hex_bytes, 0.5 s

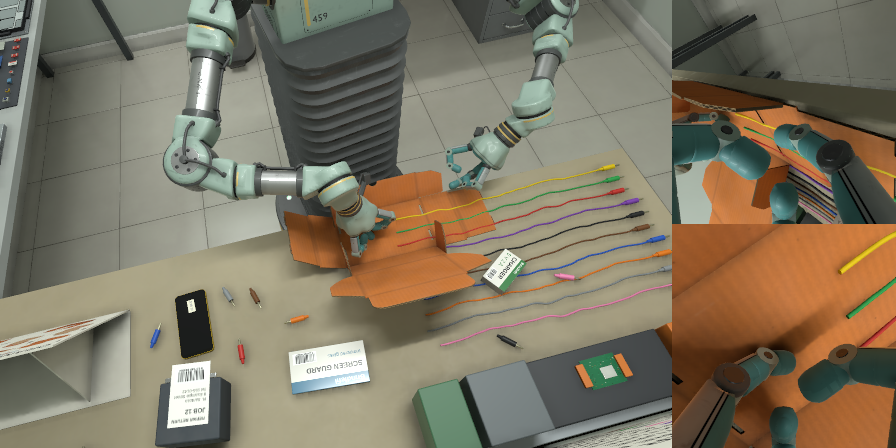R 20 930 487, 30 96 1, 64 -19 -74, 11, tips 0 2 144, 17 10 109, -17 9 108. L 230 910 614, -66 68 -32, 62 73 29, 10, tips 0 0 147, 17 -9 108, -17 -10 108. Base. Camera 944, -6 87 49, 100 7 0

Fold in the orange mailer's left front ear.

800800800800800800C8380080080080080080080080080070D6AF96483D959954EDB800800800800800800800800800800800800
